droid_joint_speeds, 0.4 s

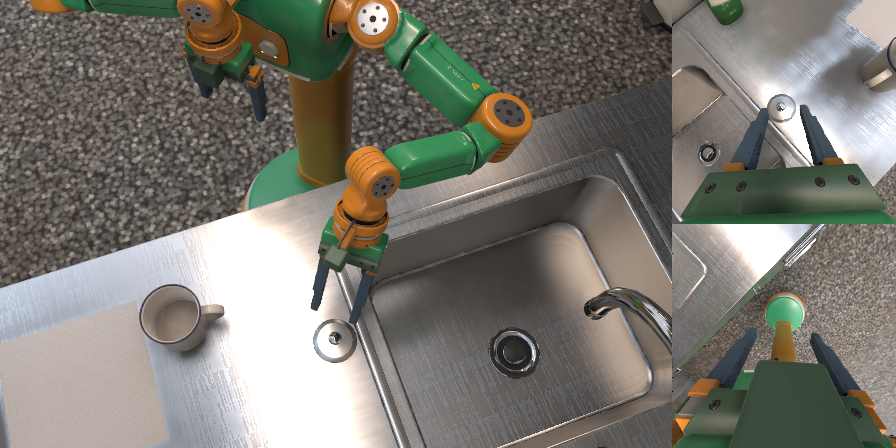R joints 119 3 -77 103 -58 96 -75, 227 27 1082, 0 0 -100, 0 -100 0, 80. L joints 61 76 -47 120 -112 83 46, 423 290 1011, 55 5 -84, 11 -99 1, 46. Torso joints 809. Camera 626 392 1925, -32 -16 -93, -44 90 0

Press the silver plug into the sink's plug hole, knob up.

[0.00, 0.01, 0.00, 0.01, 0.00, 0.00, 0.00, 0.00, -0.34, -0.12, -0.20, -0.28, -0.36, -0.47, -0.04, 0.45, 0.000]
